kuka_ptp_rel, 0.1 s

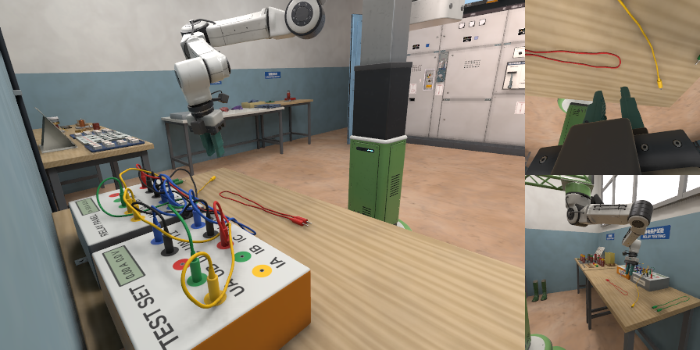R joints 52 89 -116 129 85 -82 49, 676 -23 152, -25 -14 -96, 47 -88 1, 25. Torso joints 575. Base. Camera 1010 742 335, -52 -80 -31, -83 56 -6

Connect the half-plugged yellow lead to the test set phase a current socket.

PTP_REL {A1 -0.69, A2 -0.30, A3 -1.62, A4 -5.05, A5 3.60, A6 -2.87, A7 -4.34}
SET_torso({t1 0.9})
